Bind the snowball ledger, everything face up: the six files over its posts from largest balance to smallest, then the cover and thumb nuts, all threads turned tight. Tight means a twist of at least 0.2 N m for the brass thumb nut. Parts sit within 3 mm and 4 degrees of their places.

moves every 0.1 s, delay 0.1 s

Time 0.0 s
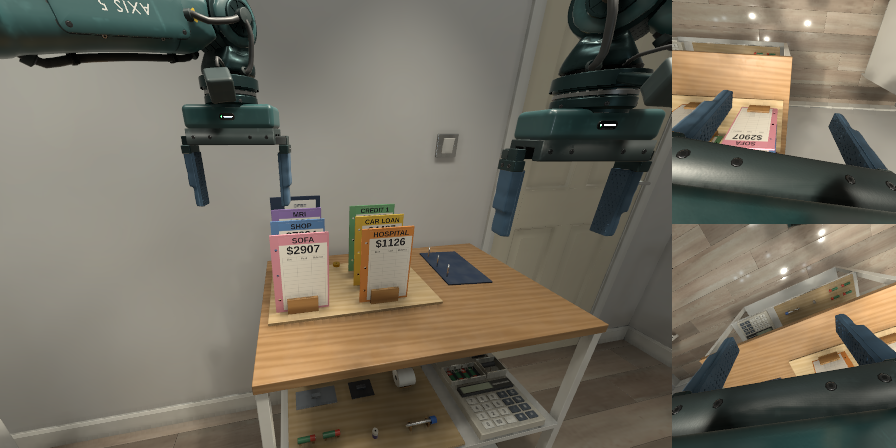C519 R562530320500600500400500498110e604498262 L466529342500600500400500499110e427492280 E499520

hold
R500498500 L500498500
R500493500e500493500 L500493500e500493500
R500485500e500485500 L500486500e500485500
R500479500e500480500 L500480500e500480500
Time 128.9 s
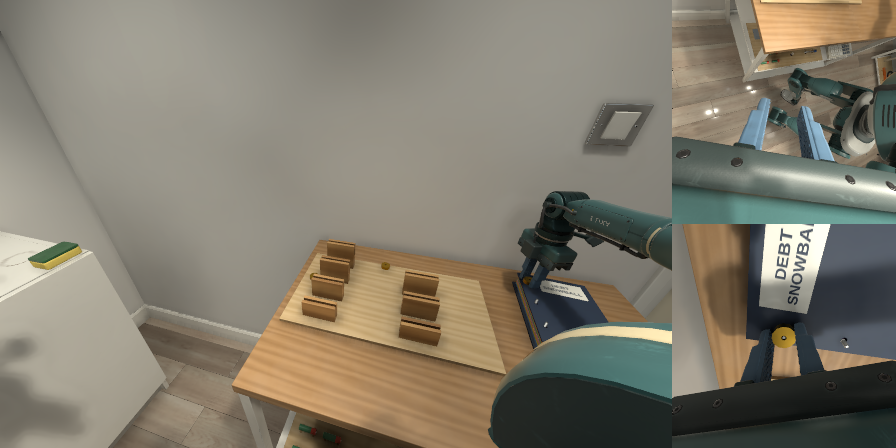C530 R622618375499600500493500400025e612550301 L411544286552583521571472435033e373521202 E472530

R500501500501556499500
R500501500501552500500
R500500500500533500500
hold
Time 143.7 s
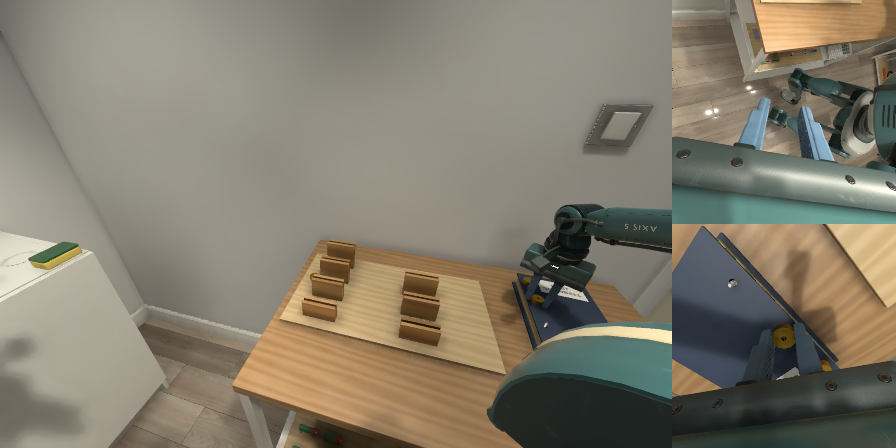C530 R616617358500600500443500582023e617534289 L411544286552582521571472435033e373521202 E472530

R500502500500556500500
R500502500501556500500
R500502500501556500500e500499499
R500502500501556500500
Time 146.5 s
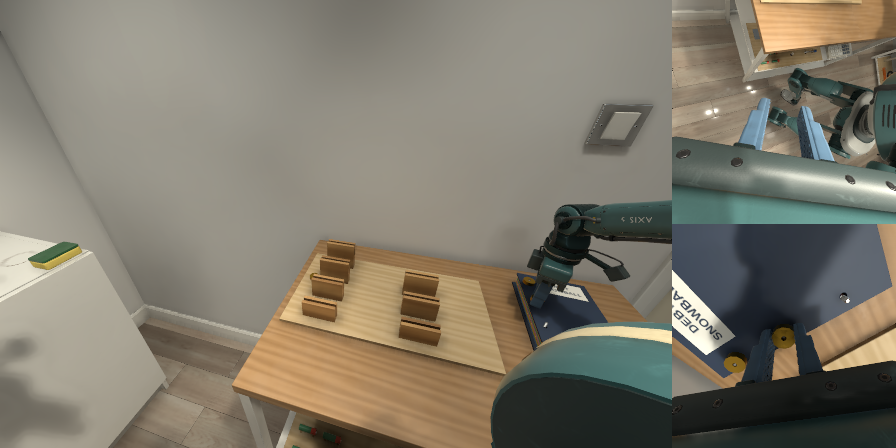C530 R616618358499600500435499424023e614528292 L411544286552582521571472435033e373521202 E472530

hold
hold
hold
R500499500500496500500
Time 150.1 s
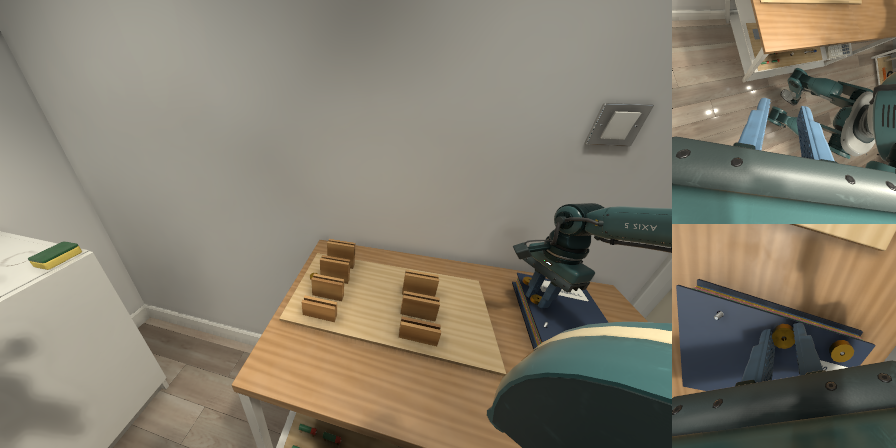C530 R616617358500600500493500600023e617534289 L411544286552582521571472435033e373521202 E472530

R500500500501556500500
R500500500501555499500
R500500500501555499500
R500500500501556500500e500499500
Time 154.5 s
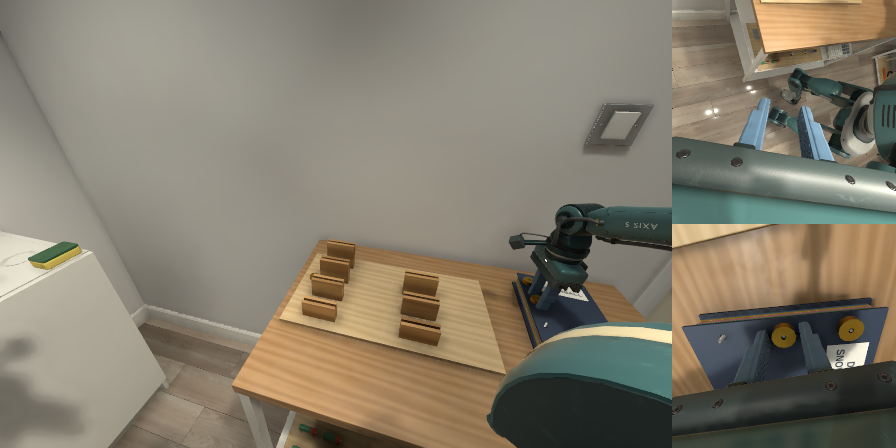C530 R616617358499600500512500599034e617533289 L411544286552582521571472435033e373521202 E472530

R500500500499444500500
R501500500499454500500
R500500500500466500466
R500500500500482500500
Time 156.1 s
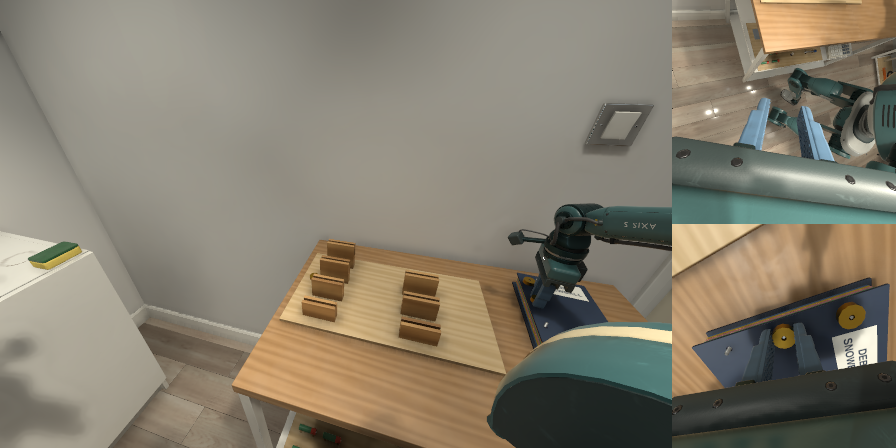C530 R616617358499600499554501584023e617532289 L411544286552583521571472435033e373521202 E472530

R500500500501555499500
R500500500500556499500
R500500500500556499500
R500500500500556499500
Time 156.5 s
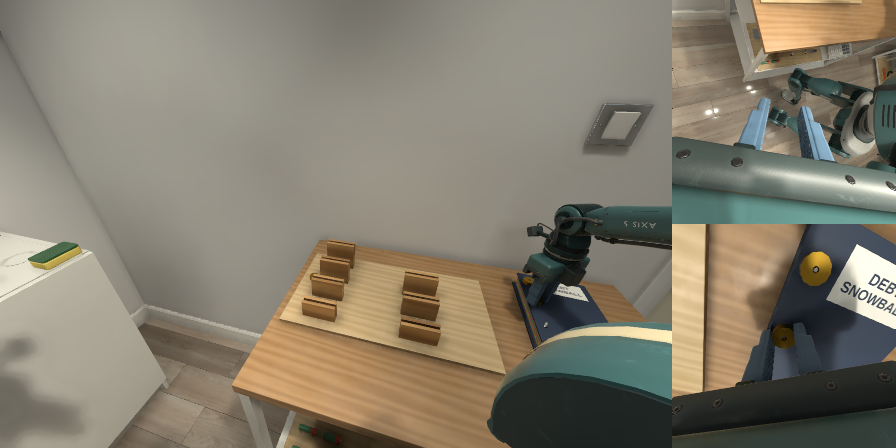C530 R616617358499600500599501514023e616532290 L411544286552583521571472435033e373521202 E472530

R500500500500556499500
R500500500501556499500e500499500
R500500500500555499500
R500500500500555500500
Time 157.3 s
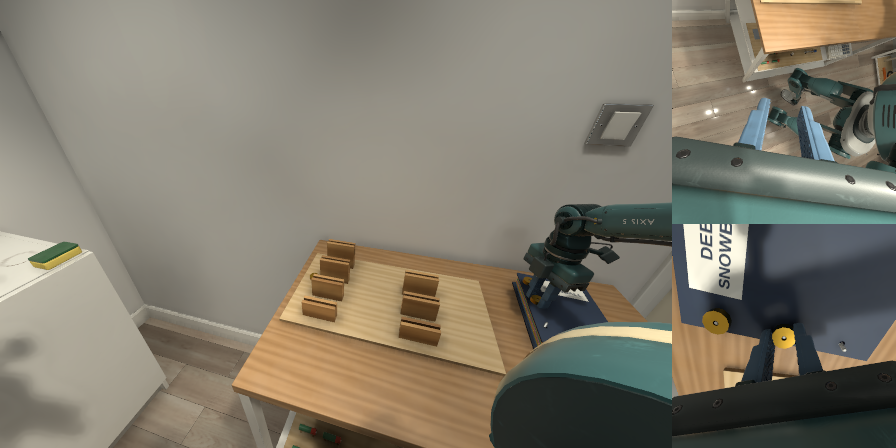C530 R616618358499600500500500400023e615529291 L411544286552583521571472435033e373521202 E472530

R500500500501552500500
R500500500500532500500
R500500500500511499500
hold
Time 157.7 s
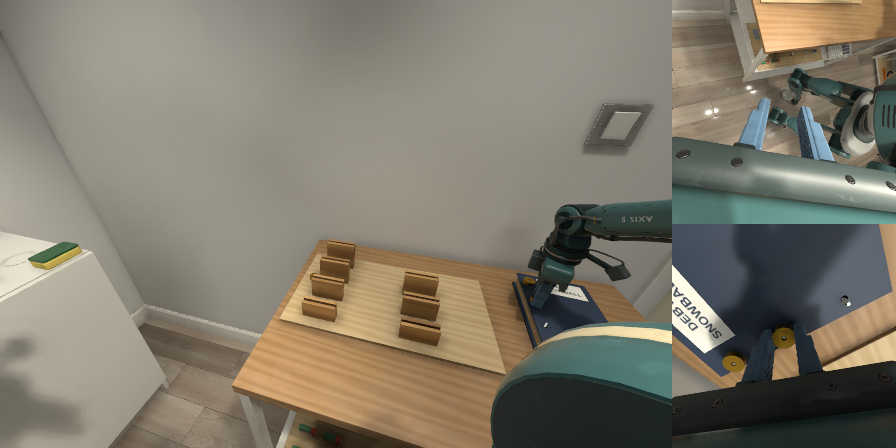C530 R616618358499600500436499424023e614527292 L411544286552582521571472435033e373521202 E472530

hold
R500500500500500500511
hold
hold
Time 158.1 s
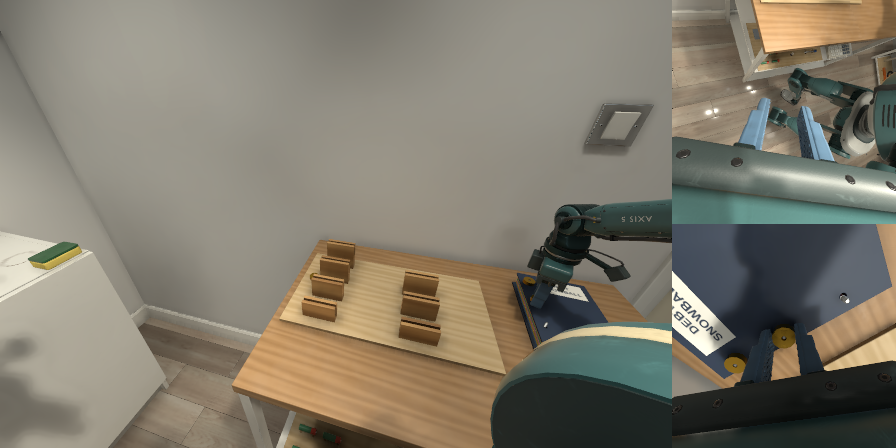C530 R616618358499600499434499425029e614527292 L411544286552582521571472435033e373521202 E472530

hold
R500500500500496500500e502503497
R500500500500475500500
R500500500500453500500
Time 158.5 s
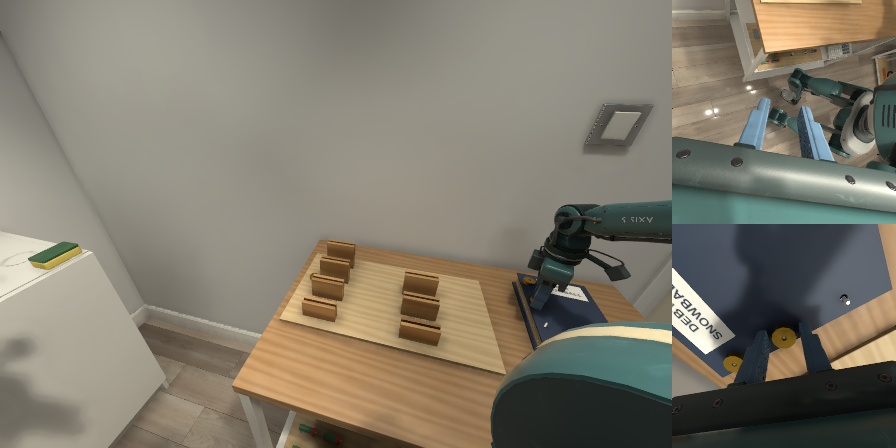C530 R616618358499600500440499420034e614528292 L411544286552582521571472435033e373521202 E472530

R500500500500443500500
R500500500500442500500
R500500500499442500500
R500500500499442500500
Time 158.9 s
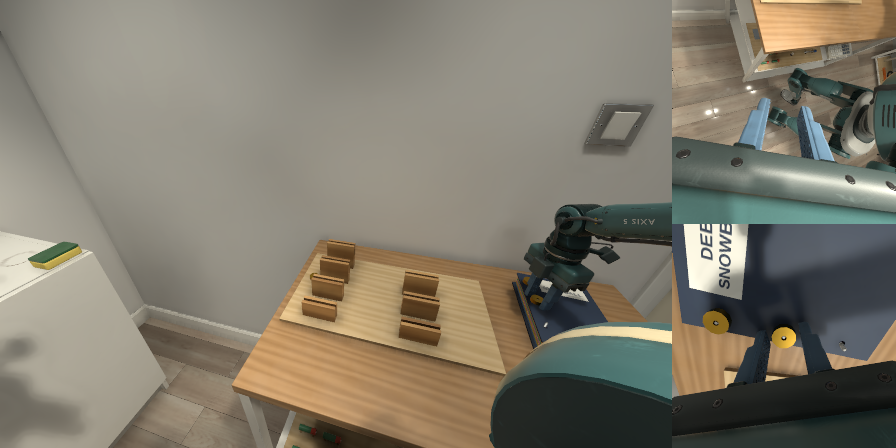C530 R616618358500600500521500402034e615529291 L411544286552582521571472435033e373521202 E472530

R500500500500442500500
R500500500500441500500
R501500500500441500500
R501500500500442500500
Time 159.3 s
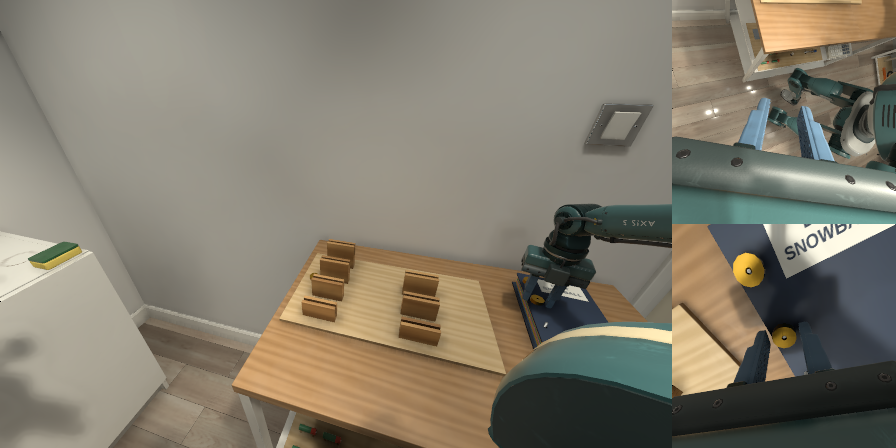C530 R616618358500600500590500456034e616530290 L411544286552582521571472435033e373521202 E472530

R500500500500442500500e503506496
R499500500499442500500
R500500500499442500500
R500500500499442500500
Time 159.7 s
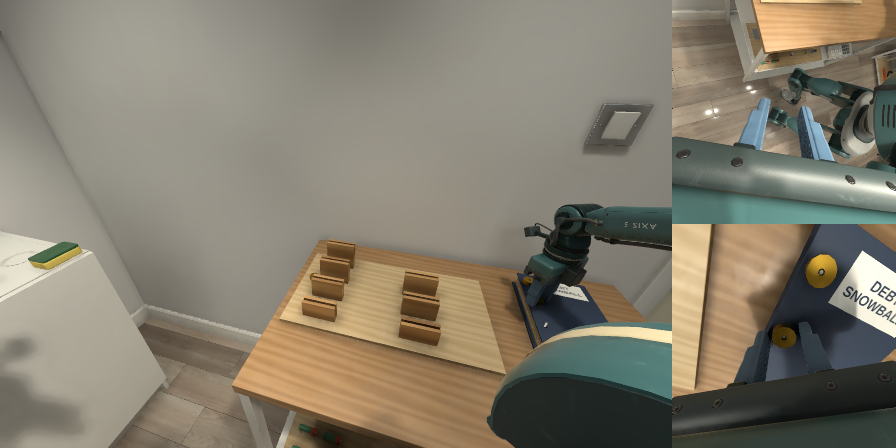C530 R616617358500600500590500543034e617532289 L411544286552582521571472435033e373521202 E472530

R500500500500442500500
R500500500500442501500
R500500500499442500500
R500500500499441500500
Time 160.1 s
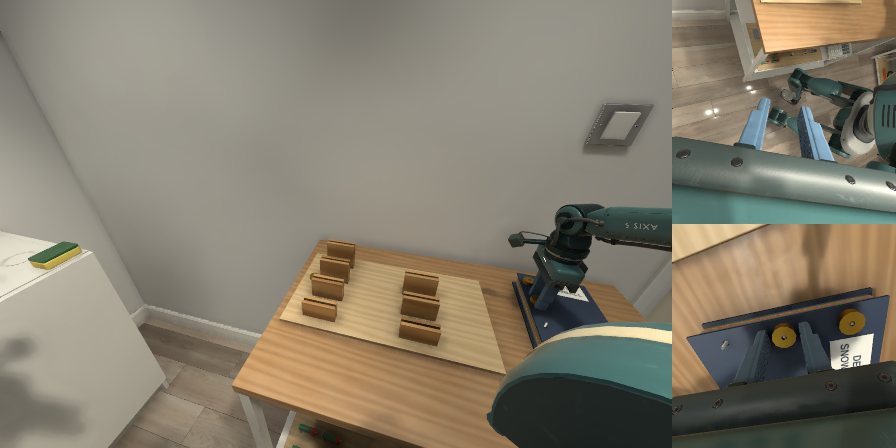C530 R616617358500600500524500597034e617533289 L411544286552582521571472435033e373521202 E472530

R500500500500441500500
R500500500500444500500
R500500500499454500500
R500500500499467500466
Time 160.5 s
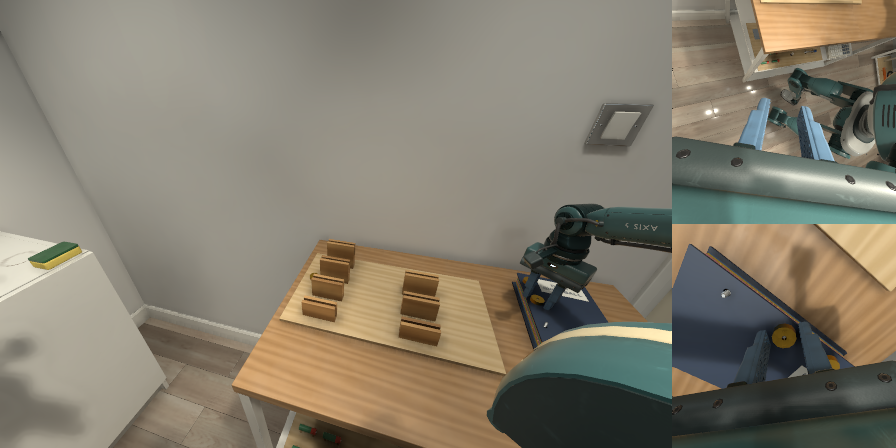C530 R616617358500600500441500581034e617533289 L411544286552582521571472435033e373521202 E472530

R500500500500482500500
hold
hold
R500500500500504500500
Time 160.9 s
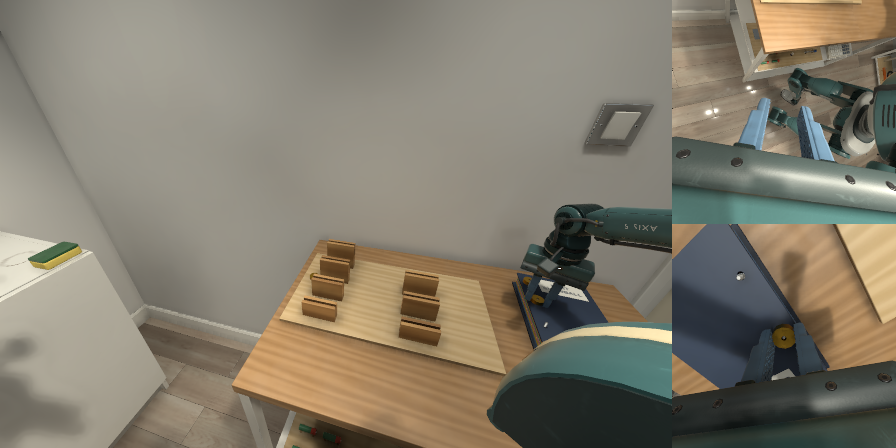C530 R616617358500600500424500565023e617534289 L411544286552583521571472435033e373521202 E472530

R500500500500524500500
R500500500500545500500e501503498
R500500500500554500500
R500500500501556500500
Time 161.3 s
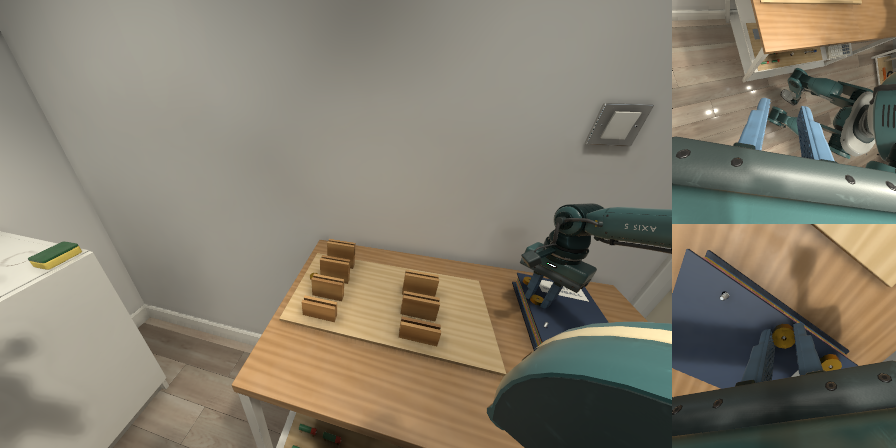C530 R616617358500600500462500592023e617534288 L411544286552583521571472435033e373521202 E472530

R500500500501556500500
R500500500501555500500
R500500500501555500500
R500500500501556500500
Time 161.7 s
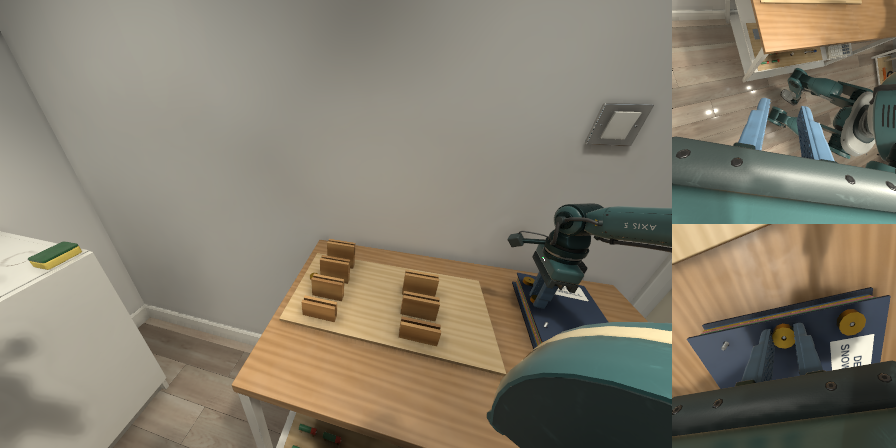C530 R616617358499600499544501590023e617534289 L411544286552583521571472435033e373521202 E472530

R500500500501556499500
R500500500501556499500
R500500500501556499500
R500500500500555499500
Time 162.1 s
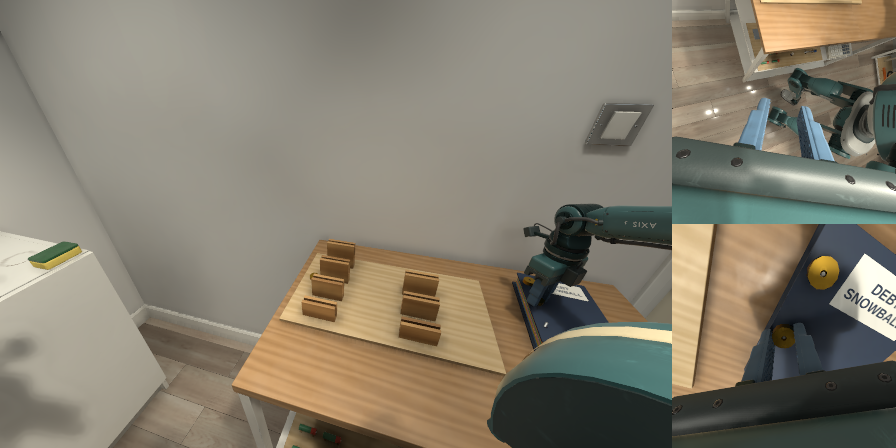C530 R616617358499600500597501524023e616532289 L411544286552583521571472435033e373521202 E472530

R500500500500555499500e500500500
R500500500500556499500
R500500500500556499500
R500500500500556499500
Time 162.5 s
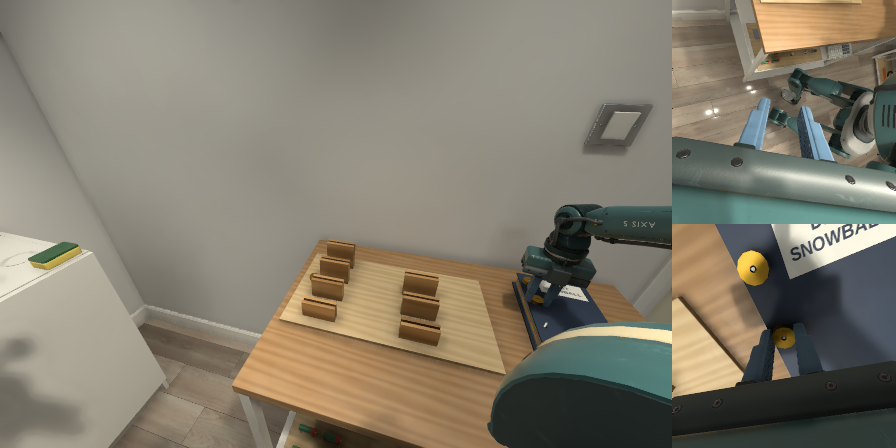C530 R616618358499600500582501443023e616531290 L411544286552583521571472435033e373521202 E472530

R500500500500556499500
R500500500500555499500
R500500500500556499500
R500500500501556499500
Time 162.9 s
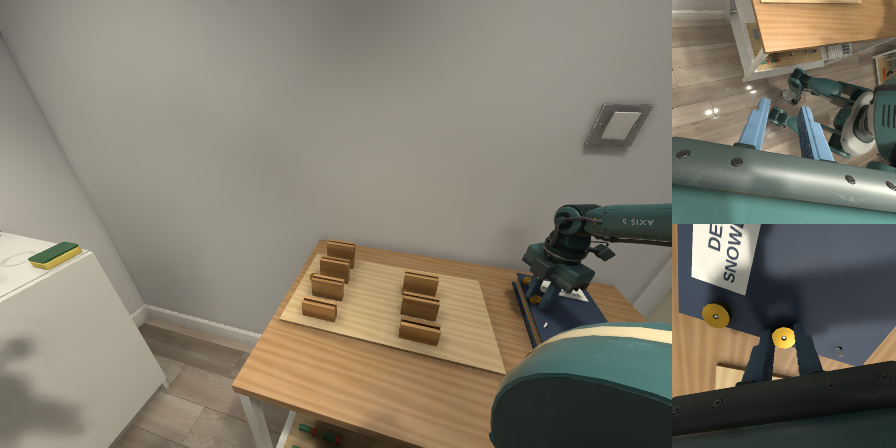C530 R616618358499600500511500401023e615530291 L411544286552583521571472435033e373521202 E472530

R500500500501556500500
R500500500501552500500e499498501
R500500500500532500500
hold
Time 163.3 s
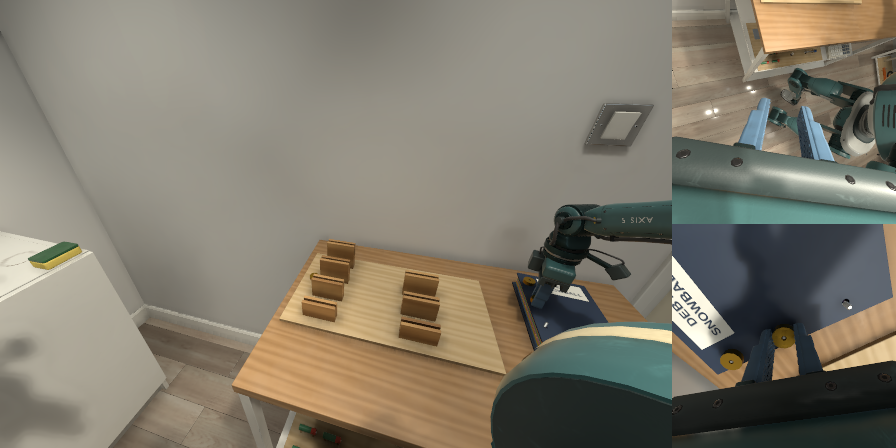C530 R616618358500600500437499422023e614528292 L411544286552583521571472435033e373521202 E472530

hold
R500500500500500500500
R500500500500500500511
hold
hold
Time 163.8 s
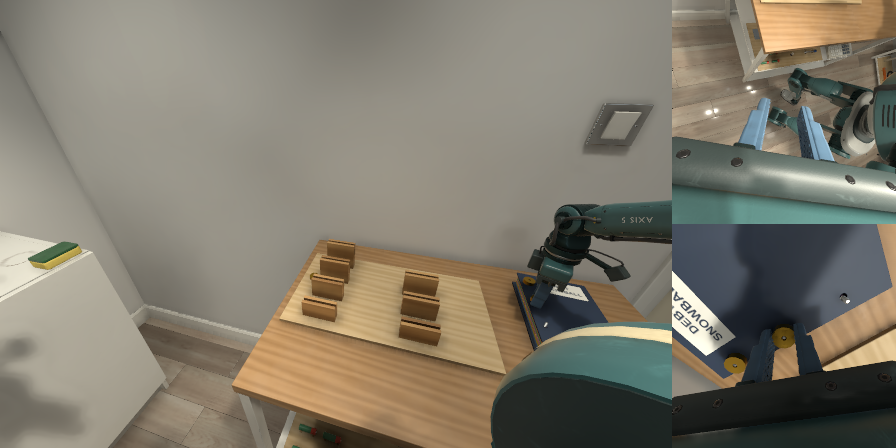C530 R616618358500600500435499424025e614528292 L411544286552582521571472435033e373521202 E472530

hold
R500500500500496500500
R500500500500475500500
R500500500500453500500
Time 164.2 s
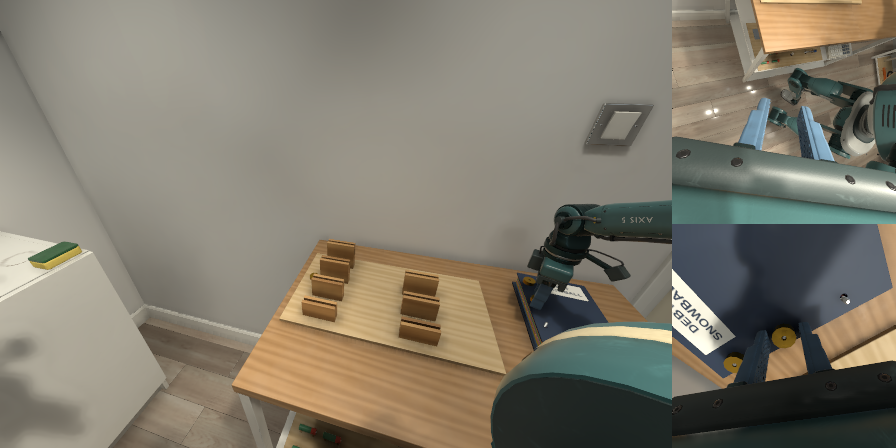C530 R616618358500600500436499423034e614528292 L411544286552583521571472435033e373521202 E472530

R500500500500444500500
R500500500500442500500
R500500500500442500500
R500500500499442500500
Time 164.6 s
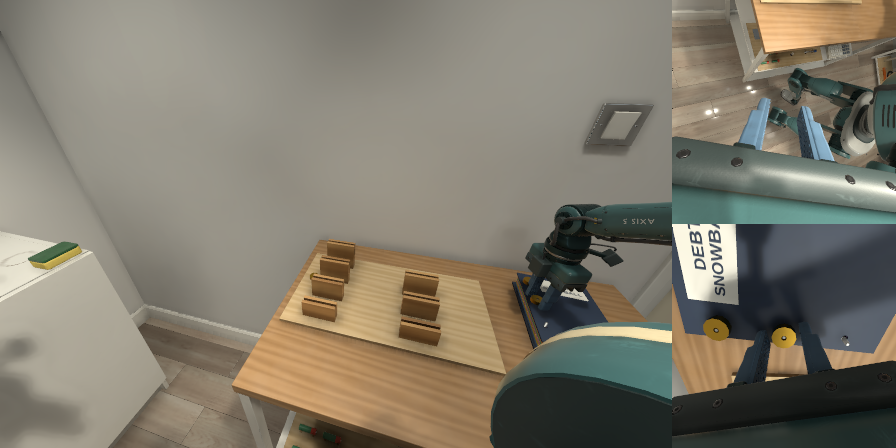C530 R616618358500600500511500401034e615529291 L411544286552582521571472435033e373521202 E472530

R500500500499442500500
R500500500500442500500
R500499500500441500500e503506497
R501499500500441500500
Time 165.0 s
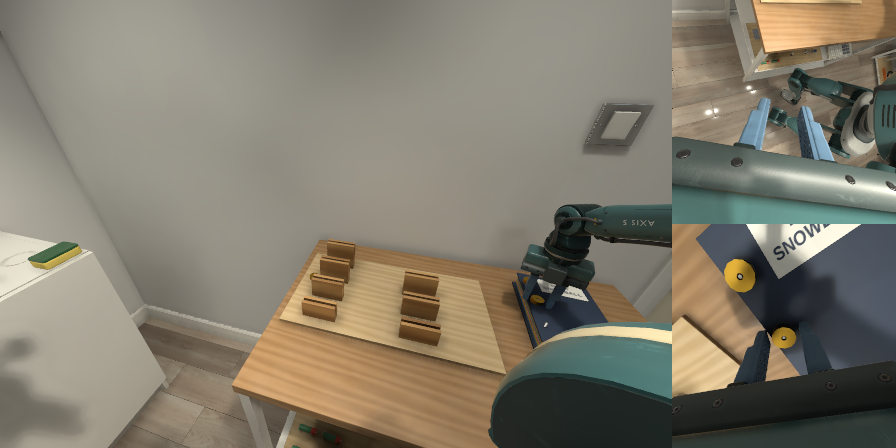C530 R616618358500600500584500446034e616530290 L411544286552583521571472435033e373521202 E472530

R500500500500442500500
R500501500499442500500
R500500500499442500500
R500500500500442500500
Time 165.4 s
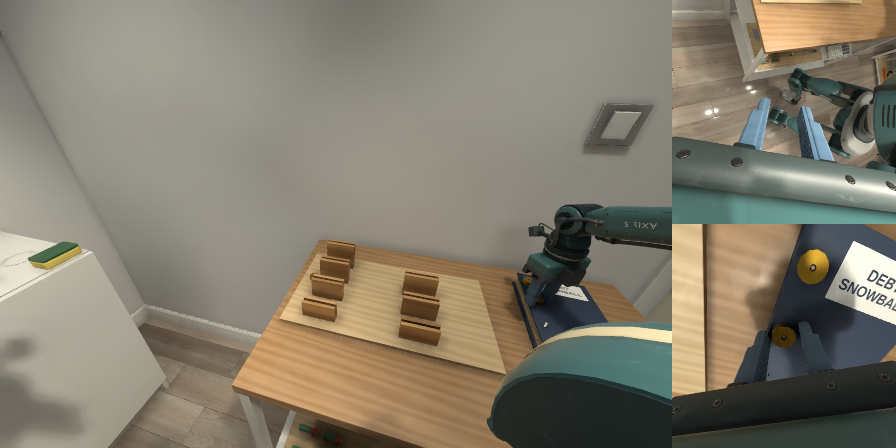C530 R616617358500600500595500532034e617532289 L411544286552582521571472435033e373521202 E472530

R500500500500442500500
R500500500499442500500
R500500500499442500500
R500500500499442501500
